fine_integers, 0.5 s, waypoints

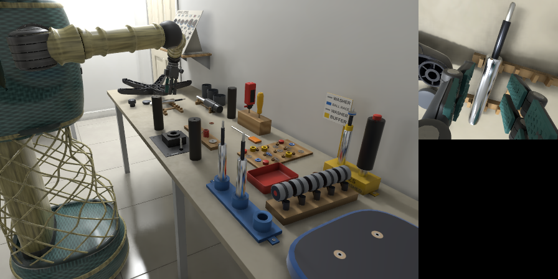R 681 343 94, -17 -2 -99, 11 -99 1, 46. Base. Camera 225 -1370 561, 35 84 -42, 92 -39 0
68124,34309,9403,31104,1740,-2687,4639,0,0,0

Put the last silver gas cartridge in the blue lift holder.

64340,33660,4594,31105,1736,-2681,4639,4,1,-2
